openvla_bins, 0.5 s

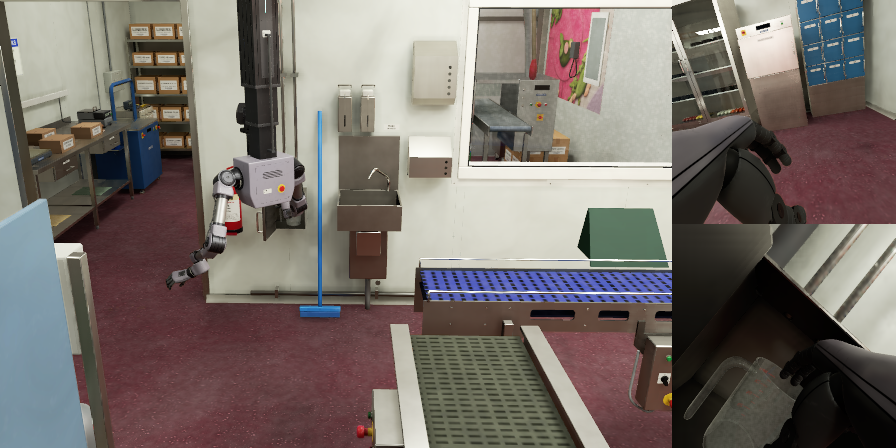R -318 -104 4301, 9 58 81, 9 -81 58, 85, tips 15 -3 125, 25 95 126, 5 97 126, -11 40 66, -27 38 59. L -919 344 3501, -38 69 62, 91 17 37, 46, tips 15 -16 124, 23 -77 125, 5 -77 126, -14 -78 121, -35 -78 109. Base. Camera 2116, 0 -94 -33

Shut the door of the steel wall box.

126 142 74 129 128 128 255 128 123 127 128 135 127 128 132 128 128 128 128 128 128 128 128 128 128 128 128 128 123 128 128 128 128 128 128 128 128 128 128 128 128 128 128 128 128 128 128
